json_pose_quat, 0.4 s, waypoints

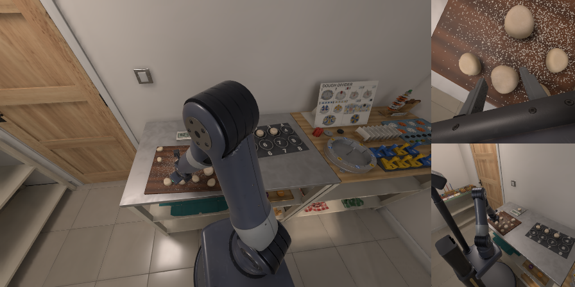R 401 248 60, 34 24 -91, 59 -80 1, 55. Base. Head -10 48. Camera 18 141 707, 66 -12 -74, -18 -98 0
{"arm": {"position": [0.401, 0.248, 0.060], "rotation": [0.064, -0.927, -0.306, -0.206], "gripper": 0.055}, "base": [0.000, 0.000, 0.000], "head": [-0.176, 0.839]}

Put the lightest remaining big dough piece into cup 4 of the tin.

{"arm": {"position": [0.400, 0.248, 0.033], "rotation": [0.064, -0.926, -0.310, -0.205], "gripper": 0.050}}
